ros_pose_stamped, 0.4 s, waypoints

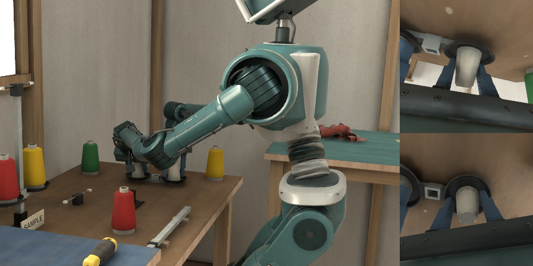R 385 -183 36, 0 1 -100, -88 -48 0, 48. L 507 -172 42, 6 -69 -72, 100 9 0, 38. Base. Camera -166 1551 550, 25 -95 -20, -96 -27 4
right_pose: {position: {x: 0.3855, y: -0.1829, z: 0.0363}, orientation: {x: -0.861, y: 0.508, z: 0.001, w: 0.003}}
right_gripper: {position: 0.0479}
left_pose: {position: {x: 0.5068, y: -0.1715, z: 0.0424}, orientation: {x: 0.625, y: 0.686, z: -0.253, w: 0.274}}
left_gripper: {position: 0.0378}
base: {forward: 0.0000, left: 0.0000, turn_left: 0.000}

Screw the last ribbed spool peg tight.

right_pose: {position: {x: 0.3853, y: -0.1829, z: 0.0363}, orientation: {x: -0.999, y: 0.049, z: 0.001, w: 0.005}}
left_pose: {position: {x: 0.5074, y: -0.1709, z: 0.0431}, orientation: {x: 0.623, y: 0.688, z: -0.252, w: 0.275}}
left_gripper: {position: 0.0012}
base: {forward: -0.0003, left: 0.0000, turn_left: 0.000}
